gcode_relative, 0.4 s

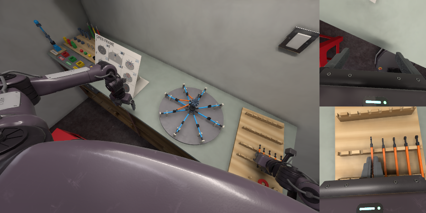R 353 -460 809, 55 -13 -82, -23 -97 0, 4. L 436 332 828, 0 0 -100, 0 -100 0, 110. Base. Camera 119 17 1484, 49 13 -86, 26 -96 0

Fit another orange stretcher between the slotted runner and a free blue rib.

T1 G91 G1 X34.6 Y49.6 Z42.1 A1.5 B5.3 C-1.5 S0.0
T2 G91 G1 X-0.4 Y0.0 Z0.2
